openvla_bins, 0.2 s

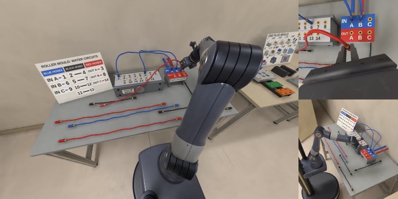R 229 -221 703, -25 18 95, 89 -36 30, 15. Base. Head -11 50. Camera 1425, 0 -64 -77

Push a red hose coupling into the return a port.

125 120 139 145 137 150 1 128 128 128 128 128
